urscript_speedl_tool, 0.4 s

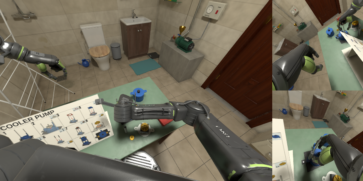R -96 496 293, -30 95 13, 24 -6 97, 38, tips 15 21 124, 24 73 125, 6 73 126, -10 41 64, -22 40 57. L -397 326 371, 1 100 0, -82 1 -57, 17, tips 15 -24 124, 15 -70 125, 7 -43 74, -10 -41 67, -21 -39 60. Base. Head 11 50. Camera 663, 0 77 64, 100 0 0

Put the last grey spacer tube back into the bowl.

speedl(in_tool([-0.095, -0.057, -0.075, 0.08, -0.27, -0.48]), a=5) # right
rq_move(155) # right
set_thumb([0.000, 0.000, 0.000]) # right
set_index([0.000, 0.000, 0.000]) # right
set_middle([0.000, 0.000, 0.000]) # right
set_ring([0.000, -0.003, 0.003]) # right
set_little([-0.001, 0.000, 0.003]) # right
speedl(in_tool([0.001, -0.001, 0.000, 0.00, 0.00, 0.00]), a=5) # left
rq_move(209) # left
set_thumb([0.000, 0.000, 0.000]) # left
set_index([0.000, 0.000, 0.000]) # left
set_middle([0.000, 0.000, 0.000]) # left
set_ring([0.000, 0.000, 0.000]) # left
set_little([0.000, 0.000, 0.000]) # left
set_base([0.000, 0.000, 0.000])
set_head([0.00, 0.00])
